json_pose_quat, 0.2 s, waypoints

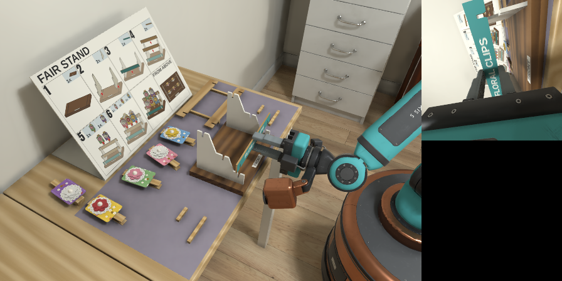R 459 458 82, 97 26 -1, -1 0 -100, 27. Base. Camera 99 1033 720, 48 -54 -69, -74 -67 0
{"arm": {"position": [0.459, 0.458, 0.082], "rotation": [0.557, -0.565, 0.434, -0.427], "gripper": 0.027}, "base": [0.000, 0.000, 0.000]}

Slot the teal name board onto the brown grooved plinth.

{"arm": {"position": [0.458, 0.460, 0.074], "rotation": [0.562, -0.561, 0.431, -0.429], "gripper": 0.000}}
